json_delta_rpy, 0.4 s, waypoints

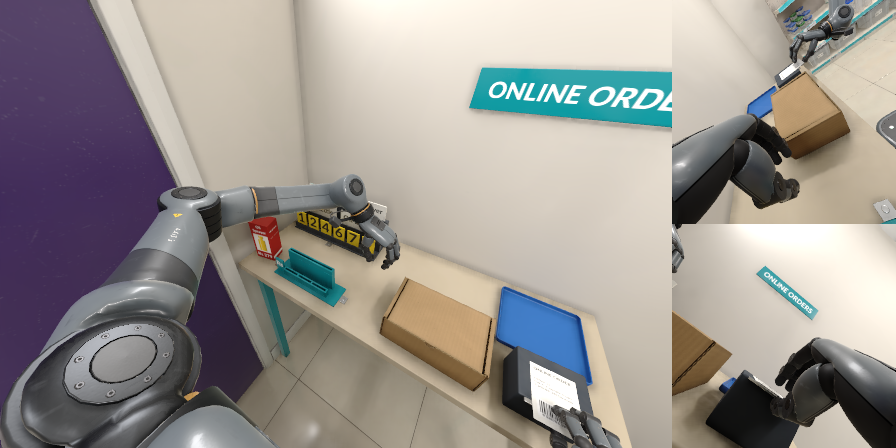R 413 -253 86, 84 -3 -54, 54 -2 84, 17, tips 17 30 124, 25 63 125, 6 65 124, -14 60 121. L 573 165 138, -1 0 -100, -8 100 0, 30, tips 16 -23 123, 26 -70 125, 6 -70 125, -15 -71 121. Base. Camera 125 43 610, 69 40 -60, 50 -87 0

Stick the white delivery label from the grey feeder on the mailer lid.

{"right": {"grip": 0.02, "thumb": {"thumb_x": 0.0, "thumb_y": 7.9, "thumb_z": 0.0}, "index": {"index_x": -1.3, "index_y": -8.0, "index_z": 0.1}, "middle": {"middle_x": 0.0, "middle_y": -8.7, "middle_z": 0.6}, "ring": {"ring_x": 1.2, "ring_y": -7.9, "ring_z": -1.0}}, "left": {"thumb": {"thumb_x": -0.3, "thumb_y": 0.1, "thumb_z": 0.2}, "index": {"index_x": 0.3, "index_y": 0.1, "index_z": 0.0}, "middle": {"middle_x": 0.0, "middle_y": -0.4, "middle_z": 0.2}, "ring": {"ring_x": -0.5, "ring_y": -0.1, "ring_z": -0.1}}}
